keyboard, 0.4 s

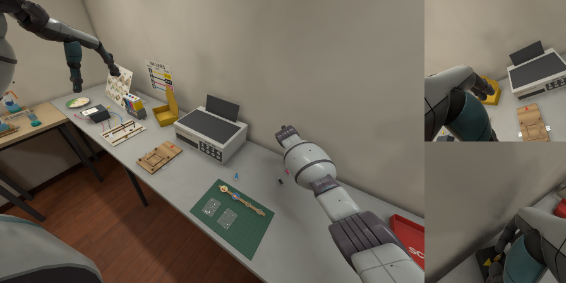R 459 701 607, 2 99 12, 97 0 -22, 10, tips 24 37 134, 26 80 136, 9 54 93. L -372 208 550, 0 100 0, -39 0 -92, 119, tips 21 13 152, 30 -130 154, 6 -130 154. Base. Camera 718, 0 66 75, 100 0 0

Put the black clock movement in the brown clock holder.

R> f4
